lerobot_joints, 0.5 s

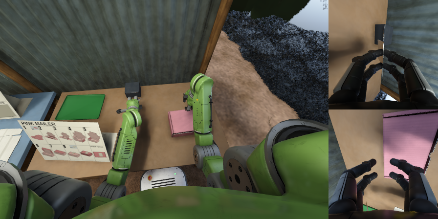R joints 3 -11 43 98 116 153 -67, 490 -217 197, 26 -1 -96, -96 -1 -26, 30, tips 18 -23 146, 18 23 147, -18 23 146, -18 -23 146. L joints -19 -29 42 97 138 69 7, 563 122 191, 83 7 -56, 55 4 83, 0, tips 18 5 146, 18 -6 146, -18 -6 145, -18 5 146. Torso joints 755. Base. Camera 99 -10 807, 52 -7 -85, -14 -99 0
{"right_j1.pos": 2.8, "right_j2.pos": -11.3, "right_j3.pos": 43.0, "right_j4.pos": 98.2, "right_j5.pos": 116.4, "right_j6.pos": 152.5, "right_j7.pos": -67.2, "right_grip.pos": 24, "right_thumb_x.pos": 18.5, "right_thumb_y.pos": -22.7, "right_thumb_z.pos": 146.5, "right_index_x.pos": 18.4, "right_index_y.pos": 23.0, "right_index_z.pos": 146.5, "right_middle_x.pos": -18.4, "right_middle_y.pos": 22.7, "right_middle_z.pos": 146.4, "right_ring_x.pos": -18.4, "right_ring_y.pos": -22.6, "right_ring_z.pos": 146.3, "left_j1.pos": -18.9, "left_j2.pos": -29.2, "left_j3.pos": 42.4, "left_j4.pos": 97.2, "left_j5.pos": 137.9, "left_j6.pos": 68.9, "left_j7.pos": 7.0, "left_grip.pos": 0, "left_thumb_x.pos": 18.5, "left_thumb_y.pos": 5.2, "left_thumb_z.pos": 146.2, "left_index_x.pos": 18.4, "left_index_y.pos": -5.7, "left_index_z.pos": 146.3, "left_middle_x.pos": -18.4, "left_middle_y.pos": -6.0, "left_middle_z.pos": 145.4, "left_ring_x.pos": -18.4, "left_ring_y.pos": 5.1, "left_ring_z.pos": 146.0, "t1.pos": 755.1, "forward.pos": 0.0, "left.pos": 0.0, "turn_left.pos": 0.0}

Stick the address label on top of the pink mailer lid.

{"right_j1.pos": 3.5, "right_j2.pos": -11.6, "right_j3.pos": 43.0, "right_j4.pos": 98.6, "right_j5.pos": 116.8, "right_j6.pos": 152.4, "right_j7.pos": -67.6, "right_grip.pos": 24, "right_thumb_x.pos": 18.5, "right_thumb_y.pos": -22.9, "right_thumb_z.pos": 146.5, "right_index_x.pos": 18.4, "right_index_y.pos": 23.2, "right_index_z.pos": 146.3, "right_middle_x.pos": -18.4, "right_middle_y.pos": 23.0, "right_middle_z.pos": 146.5, "right_ring_x.pos": -18.4, "right_ring_y.pos": -23.0, "right_ring_z.pos": 146.4, "left_j1.pos": -19.6, "left_j2.pos": -29.3, "left_j3.pos": 42.5, "left_j4.pos": 97.4, "left_j5.pos": 136.9, "left_j6.pos": 69.5, "left_j7.pos": 7.5, "left_grip.pos": 0, "left_thumb_x.pos": 18.4, "left_thumb_y.pos": -9.2, "left_thumb_z.pos": 139.0, "left_index_x.pos": 18.4, "left_index_y.pos": 13.9, "left_index_z.pos": 136.0, "left_middle_x.pos": -18.4, "left_middle_y.pos": 10.8, "left_middle_z.pos": 136.7, "left_ring_x.pos": -18.4, "left_ring_y.pos": -13.8, "left_ring_z.pos": 136.0, "t1.pos": 755.1, "forward.pos": -5.1, "left.pos": -15.2, "turn_left.pos": 0.0}
